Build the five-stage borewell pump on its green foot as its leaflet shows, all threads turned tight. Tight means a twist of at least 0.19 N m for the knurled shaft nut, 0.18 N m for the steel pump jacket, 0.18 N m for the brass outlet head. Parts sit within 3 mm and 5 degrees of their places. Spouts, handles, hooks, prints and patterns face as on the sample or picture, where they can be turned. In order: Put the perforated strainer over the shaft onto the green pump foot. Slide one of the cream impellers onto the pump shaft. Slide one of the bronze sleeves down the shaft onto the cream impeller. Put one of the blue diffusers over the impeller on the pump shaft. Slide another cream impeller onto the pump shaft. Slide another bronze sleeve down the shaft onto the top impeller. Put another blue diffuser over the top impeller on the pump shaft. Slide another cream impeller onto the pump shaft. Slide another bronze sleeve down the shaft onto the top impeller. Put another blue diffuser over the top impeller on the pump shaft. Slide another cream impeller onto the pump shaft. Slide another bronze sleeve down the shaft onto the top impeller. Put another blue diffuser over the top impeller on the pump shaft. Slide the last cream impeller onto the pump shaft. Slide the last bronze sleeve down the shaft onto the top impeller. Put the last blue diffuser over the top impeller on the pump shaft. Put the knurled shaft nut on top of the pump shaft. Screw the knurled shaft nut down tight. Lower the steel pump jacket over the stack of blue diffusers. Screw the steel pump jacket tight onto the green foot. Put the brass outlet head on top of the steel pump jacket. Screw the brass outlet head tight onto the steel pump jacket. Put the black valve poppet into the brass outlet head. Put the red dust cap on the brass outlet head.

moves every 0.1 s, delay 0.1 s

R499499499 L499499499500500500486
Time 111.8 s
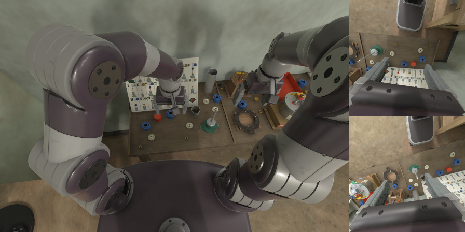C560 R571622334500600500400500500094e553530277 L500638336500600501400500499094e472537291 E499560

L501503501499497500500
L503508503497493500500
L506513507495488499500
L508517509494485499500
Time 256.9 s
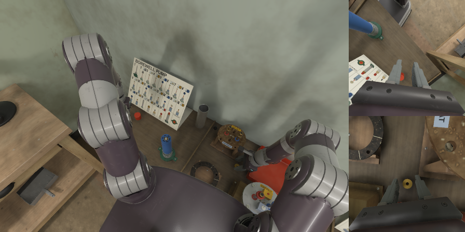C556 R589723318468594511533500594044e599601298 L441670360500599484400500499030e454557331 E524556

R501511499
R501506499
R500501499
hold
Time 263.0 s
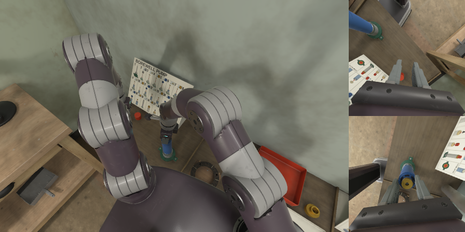C556 R493677336492600501511500599043e523566297 L441670360500599484400500499030e455557331 E524556

R503500499500478494500
R501499499500467498500
R501499499500456500500
R500499499500450500500
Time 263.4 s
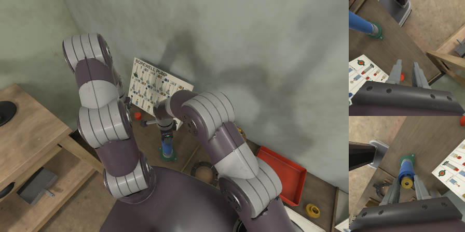C556 R494677336500600500472501596039e520569297 L441670360500599484400500499030e455557331 E524556

R500499499500449500500
R500499498500449500500
R501499499500448500500
R501499499500448500500
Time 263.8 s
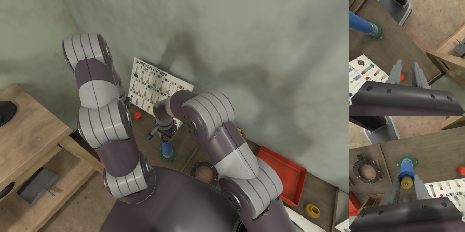C556 R493677336500600500413500549039e520569297 L441670360500599484400500499030e455557331 E524556

R501499499500448500500
R500499498500448500500
R500499498500448500500
R501499499500449500500
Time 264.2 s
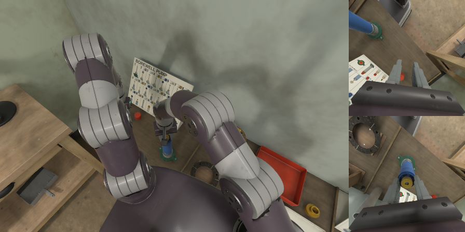C556 R493677336500600500404500473039e520569297 L441670360500599484400500499030e455557331 E524556

R501499499500449500500
R501500499500448500500
R500500498500448500500
R500499498500447500500
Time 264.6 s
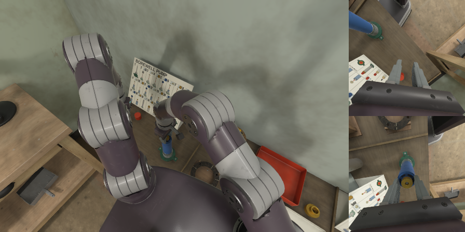C556 R494677336500600500450500414039e520569297 L441670360500599484400500499030e455557331 E524556

R500498499500447500500
R501499499501448500500
R501499499501448500500
R501499498500448500500
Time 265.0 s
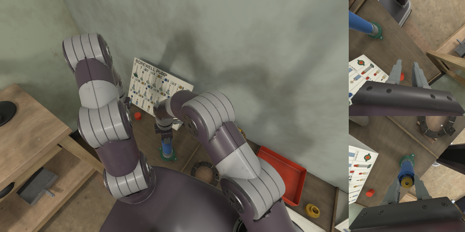C556 R494677336500600500526500404039e521569297 L441670360500599484400500499030e455557331 E524556

R500499498500449500500
R500499499500448500500
R501499499500447500500
R501499499500448500500
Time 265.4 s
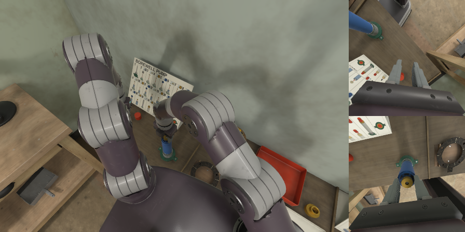C556 R493677336500600499586500450039e520569297 L441670360500599484400500499030e455557331 E524556

R501499499501448500500
R500499498501453500500
R500499498500461500500
R501499499500474500500
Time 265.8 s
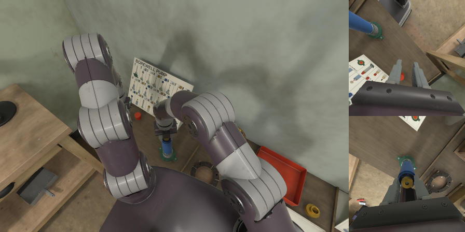C556 R493677336500600500598500520039e520569297 L441670360500599484400500499030e455557331 E524556

R501500499500488500500
hold
hold
R501499499500501500480
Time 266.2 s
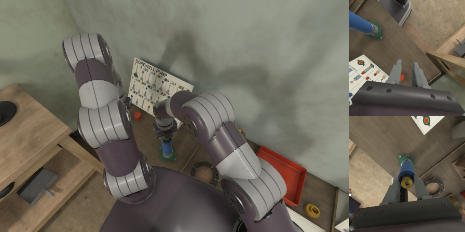C556 R493677336500600500593500537039e520569297 L441670360500599484400500499030e455557331 E524556

hold
hold
hold
R500499499500507500500
R500499499500519500490
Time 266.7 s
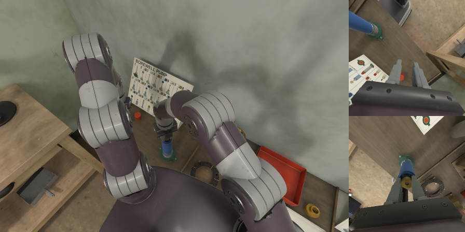C556 R494677336500600500593500536027e521569297 L441670360500599484400500499030e455557331 E524556

R500499499500532500500
R500499499501543500500
R500499499501549500500e499498501
R500499499500550500500
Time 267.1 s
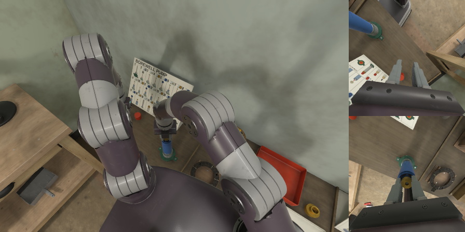C556 R493677336500600500600500492027e520569297 L441670360500599484400500499030e454557331 E524556

R500499499500550500500
R501499499501551500500
R501499499501552500500
R501499499500551500500
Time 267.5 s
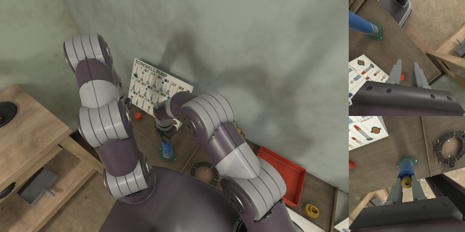C556 R493678336500600500567500425027e520570297 L441671360500599484400500499030e454558332 E524556

R500499499500551500500
R500499499501551500500
R500499499501551500500
R500499499501551500500
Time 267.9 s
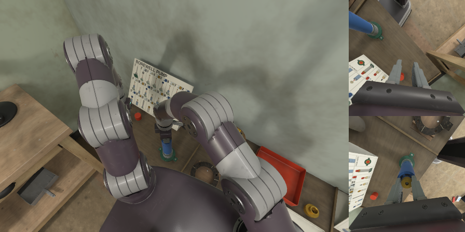C556 R493678336500600500496500400027e520570297 L441671360500599484400500499030e454558332 E524556

R501499499501552500500
R501499499501551500500
R501499499501550500500
R500499499500551500500
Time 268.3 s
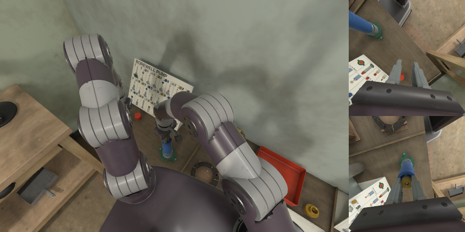C556 R494678336500600499428500431027e521570297 L441671360500599484400500499030e454558332 E524556

R500499499500551500500
R500499498501550500500
R500499498501551500500
R500499498500551500500
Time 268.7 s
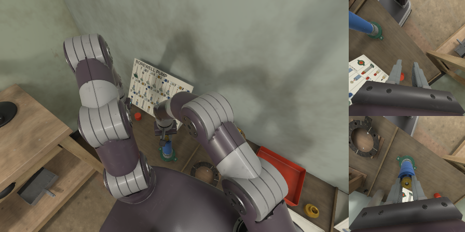C556 R493678336500600500400500500027e520570297 L441671360500599484400500499030e454558332 E524556

R500499498500551500500
R500499498500551500500
R500499498500551500500
R500499498500551500500
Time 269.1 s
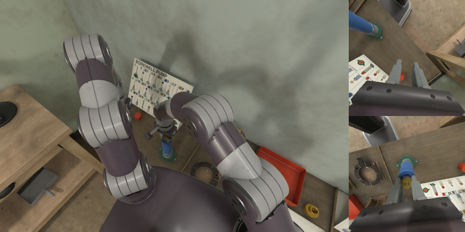C556 R493679336500600500428500570027e520570297 L441671360500599484400500499030e454558332 E524556

R500499499500552500500
R500499499500551500500
R500499499500551500500
R500499499500551500500
